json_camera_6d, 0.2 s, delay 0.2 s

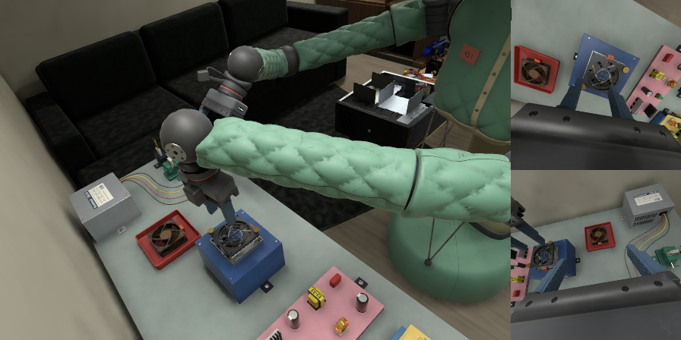R -122 -74 794, -47 88 9, -66 -42 63, 108. L -71 91 665, 19 70 69, 74 35 -57, 47. Camera 670, -15 -75 -65
{"right": {"position": [-0.122, -0.074, 0.794], "rotation": [-0.590, -0.239, -0.772, -0.656, -0.416, 0.630], "gripper": 0.108}, "left": {"position": [-0.071, 0.091, 0.665], "rotation": [0.640, -0.618, 0.457, 0.744, 0.353, -0.567], "gripper": 0.047}}

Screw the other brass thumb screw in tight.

{"right": {"position": [-0.122, -0.073, 0.794], "rotation": [-0.590, -0.238, -0.772, -0.656, -0.417, 0.630], "gripper": 0.108}, "left": {"position": [-0.033, 0.070, 0.652], "rotation": [-0.124, -0.766, 0.630, 0.984, -0.175, -0.018], "gripper": 0.059}}
